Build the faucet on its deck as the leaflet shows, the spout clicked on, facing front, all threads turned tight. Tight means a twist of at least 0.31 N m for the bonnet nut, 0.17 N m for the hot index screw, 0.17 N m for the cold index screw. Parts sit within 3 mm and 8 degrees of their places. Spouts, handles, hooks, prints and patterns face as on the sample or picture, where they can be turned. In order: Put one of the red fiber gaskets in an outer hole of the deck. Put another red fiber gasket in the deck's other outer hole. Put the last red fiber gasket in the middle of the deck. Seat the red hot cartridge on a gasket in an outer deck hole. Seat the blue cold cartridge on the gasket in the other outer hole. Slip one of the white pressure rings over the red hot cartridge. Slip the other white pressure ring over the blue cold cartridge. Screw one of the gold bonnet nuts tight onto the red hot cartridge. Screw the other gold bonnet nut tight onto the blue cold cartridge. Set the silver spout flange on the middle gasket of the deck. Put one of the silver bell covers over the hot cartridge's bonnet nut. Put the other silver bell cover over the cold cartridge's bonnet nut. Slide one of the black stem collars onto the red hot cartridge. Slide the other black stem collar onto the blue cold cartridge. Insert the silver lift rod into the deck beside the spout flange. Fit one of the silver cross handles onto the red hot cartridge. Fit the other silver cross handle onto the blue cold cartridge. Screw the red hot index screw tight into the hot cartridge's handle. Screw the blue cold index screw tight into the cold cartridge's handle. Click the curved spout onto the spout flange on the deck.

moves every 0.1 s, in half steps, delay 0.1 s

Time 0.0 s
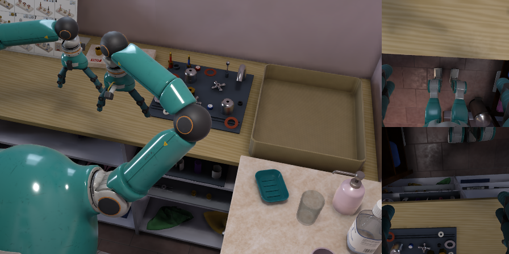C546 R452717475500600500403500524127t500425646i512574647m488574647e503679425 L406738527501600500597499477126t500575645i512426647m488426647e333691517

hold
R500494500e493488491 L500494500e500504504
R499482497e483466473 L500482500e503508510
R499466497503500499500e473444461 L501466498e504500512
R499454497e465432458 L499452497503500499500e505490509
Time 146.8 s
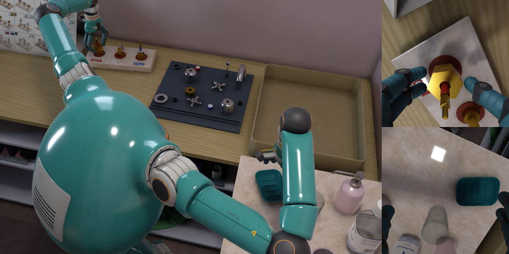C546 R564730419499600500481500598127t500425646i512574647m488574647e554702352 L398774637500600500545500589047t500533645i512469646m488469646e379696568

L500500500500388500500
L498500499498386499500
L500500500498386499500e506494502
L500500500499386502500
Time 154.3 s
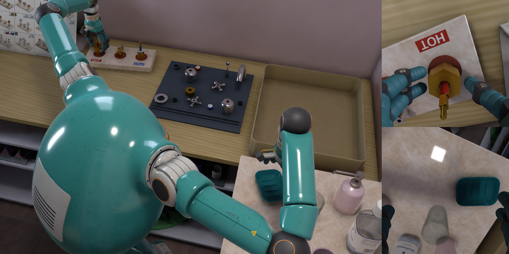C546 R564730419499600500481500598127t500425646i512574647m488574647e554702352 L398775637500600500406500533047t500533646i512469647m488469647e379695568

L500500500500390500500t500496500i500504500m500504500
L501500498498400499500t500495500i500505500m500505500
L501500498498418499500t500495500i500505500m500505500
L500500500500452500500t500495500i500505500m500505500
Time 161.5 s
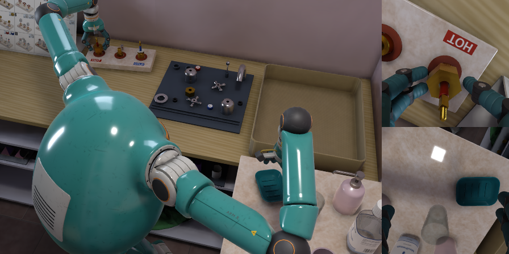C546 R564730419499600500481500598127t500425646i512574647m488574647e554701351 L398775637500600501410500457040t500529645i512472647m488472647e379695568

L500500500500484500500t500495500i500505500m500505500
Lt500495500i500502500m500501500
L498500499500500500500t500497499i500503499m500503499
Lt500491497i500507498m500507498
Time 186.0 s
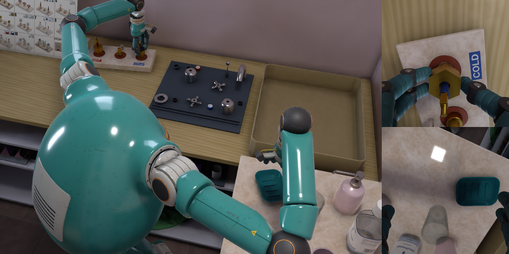C546 R564730419499600500481500598127t500425646i512574647m488574647e554701351 L447774631500600500466500406033t500525645i512475647m488475646e396712576

L499502497498468499500t500503500i500497500m500498500
L500502500497440501500t500504500i500497500m500497500
L500500500499412502500t500505500i500495500m500497500
L500500500500396500500t500505500i500496500m500497500
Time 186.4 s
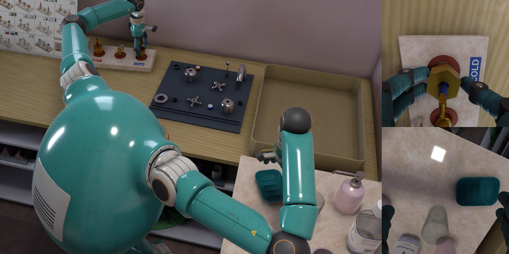C546 R564730419499600500481500598127t500425646i512574647m488574647e554701351 L447775630500600500498500400040t500528645i512471647m488471647e396712576

L499498502500388500500m500498500
L501500503500386500500
L502500501500388500500
L500500500500388500500
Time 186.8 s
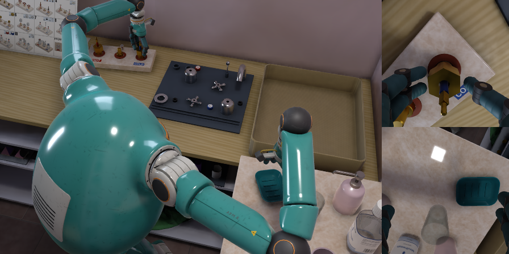C546 R564730419499600500481500598127t500425646i512574647m488574647e554701351 L447774631500600500572500431047t500532645i512468647m488469647e396712576

L500500500499386502500
L500500500497386501500
L502500501498388499500
L499500502500388500500
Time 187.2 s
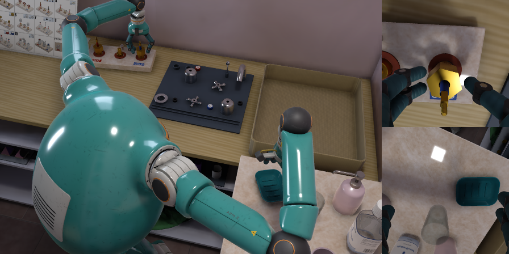C546 R564730419499600500481500598127t500425646i512574647m488574647e554701351 L447774631500600500600500508047t500532645i512468647m488468647e397712576

L499500502499386502500
L499500502499386502500
L500500500500388500500
L500500500500388500500
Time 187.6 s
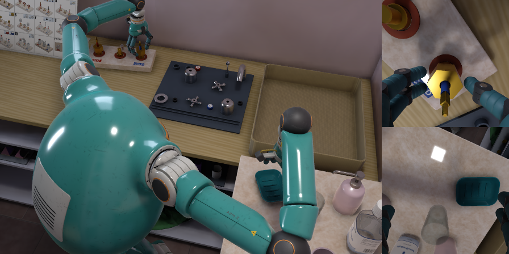C546 R564730419499600500481500598127t500425646i512574647m488574647e554701351 L447774631500600500568500573047t500532645i512468647m488468647e397712576

L497500501500386500500
L497500501499386502500
L498500499497388501500
L500500500498388499500
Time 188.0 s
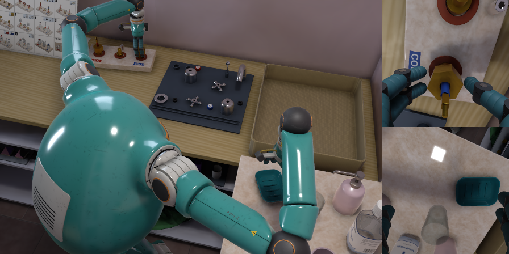C546 R564730419499600500481500598127t500425646i512574647m488574647e554701351 L447774631500600500480500598047t500532645i512468647m488468647e396712576

L500500500500386500500
L500500500500386500500
L498500499499388502500
L498500499499390502500t500497501i500505500m500504500
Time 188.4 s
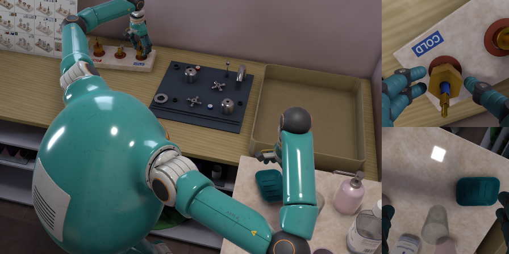C546 R564730419499600500481500598127t500425646i512574647m488574647e554701351 L446774631500600500413500550047t500532645i512468647m488468647e396712576

L500500500500400500500t500496501m500505500
L500500500500418500500t500496500i500505500m500505500
L500500500498454499500t500495500i500505500m500505500
L500500500500484500500t500494500i500501500m500505500
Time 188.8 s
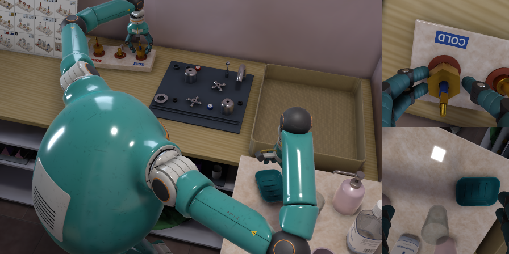C546 R564730419499600500481500598127t500425646i512574647m488574647e554701351 L446774631500600500401500486039t500529646i512472647m488473647e396712576

Lm500499500
L498500499500500500500t500499500i500502500m500501500
Lt500494498i500507498m500506498
Lt500488496i500512497m500512497
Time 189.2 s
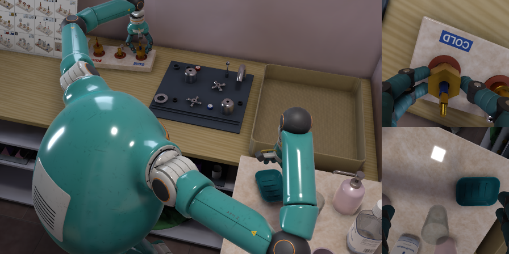C546 R564730419499600500481500598127t500425646i512574647m488574647e554701351 L446774631500600500402500483036t500525646i512473647m488472647e396712576

L500502500500506500500t500484494i500515496m500515496
L500500500500532500500
L499500502500564500500i500514496m500514496
L499500502500590500500
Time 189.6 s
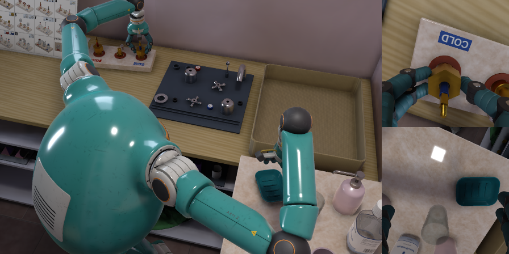C546 R564730419499600500481500598127t500425646i512574647m488574647e554701351 L446774631500600500400500493032t500524645i512475647m488475646e396712576

L499500502500606500500
L500500500503612499500
L500500500503614499500
L500500500500614500500
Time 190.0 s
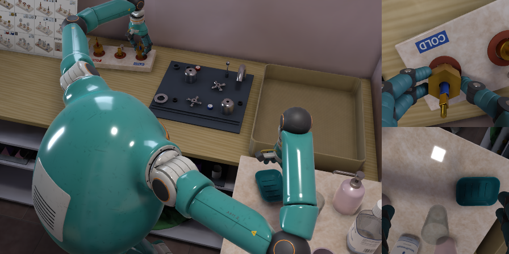C546 R564730419499600500481500598127t500425646i512574647m488574647e554701352 L446775631500600501429500570032t500524645i512475647m488475646e396712576

L502500501500612500500
L502500501500612500500
L503500499503614499500
L501500498503614499500
